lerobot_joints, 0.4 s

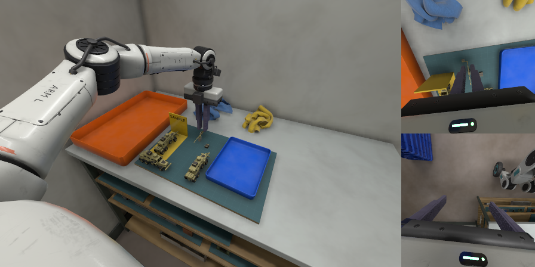R joints 118 15 69 99 -119 -98 -121, 171 -603 244, 0 0 -100, 0 100 0, 128. L joints 103 34 -117 54 -69 82 20, 603 338 64, 0 -1 -100, 9 -100 1, 15. Torso joints 286. Base. Head 33 39. Camera 142 47 466, 65 43 -63, 55 -84 0
{"right_j1.pos": 117.6, "right_j2.pos": 15.1, "right_j3.pos": 69.0, "right_j4.pos": 98.9, "right_j5.pos": -118.6, "right_j6.pos": -97.7, "right_j7.pos": -120.9, "right_grip.pos": 100, "left_j1.pos": 102.9, "left_j2.pos": 34.1, "left_j3.pos": -116.5, "left_j4.pos": 53.5, "left_j5.pos": -69.4, "left_j6.pos": 81.6, "left_j7.pos": 20.5, "left_grip.pos": 12, "t1.pos": 285.5, "forward.pos": 0.0, "left.pos": 0.0, "turn_left.pos": 0.0, "pan.pos": 33.1, "tilt.pos": 38.7}

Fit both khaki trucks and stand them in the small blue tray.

{"right_j1.pos": 117.6, "right_j2.pos": 15.1, "right_j3.pos": 69.0, "right_j4.pos": 98.9, "right_j5.pos": -118.6, "right_j6.pos": -97.7, "right_j7.pos": -120.9, "right_grip.pos": 100, "left_j1.pos": 102.0, "left_j2.pos": 34.1, "left_j3.pos": -116.6, "left_j4.pos": 53.7, "left_j5.pos": -69.9, "left_j6.pos": 80.4, "left_j7.pos": 20.5, "left_grip.pos": 12, "t1.pos": 285.5, "forward.pos": 0.2, "left.pos": 0.0, "turn_left.pos": 0.0, "pan.pos": 33.1, "tilt.pos": 38.7}
